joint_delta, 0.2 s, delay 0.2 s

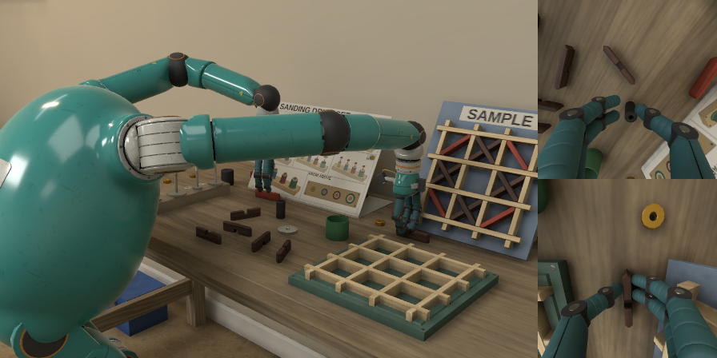R joints 110 58 -94 42 107 -79 -3, 672 -381 806, 1 -1 -100, 99 17 1, 11, tips 0 -14 145, 12 14 146, -12 13 147. L joints 132 32 -94 85 -72 77 113, 492 -54 875, 0 0 -100, 82 58 0, 19, tips 0 19 145, 12 -18 146, -12 -18 146. Torso joints 375. Base. Camera -456 -1179 1320, 62 73 -28, 76 -65 0

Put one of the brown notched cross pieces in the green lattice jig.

R500500500500500500500489t500510496i500493498m500492497 L500500500500500500500499t500500500i500500500m500500500 B500500500
